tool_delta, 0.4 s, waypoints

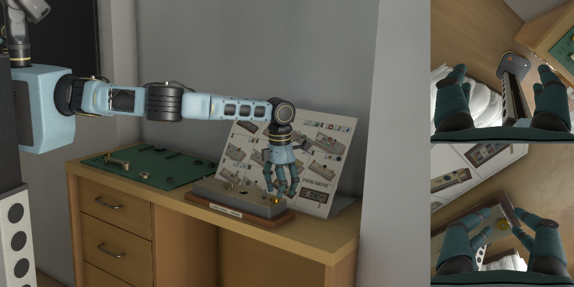R 182 522 1383, 6 100 2, 38 0 -93, 35, tips 19 -26 131, 19 25 131, -19 25 131, -19 -26 131. L -718 356 1912, 0 100 0, 100 0 -8, 112, tips 19 66 131, 19 -66 131, -19 -66 131, -19 66 131. Base. Camera 613, 0 27 96, 100 0 0

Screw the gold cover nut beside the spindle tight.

R501500518500500500500i500500500m500500500r500500500 L500500500500500500500
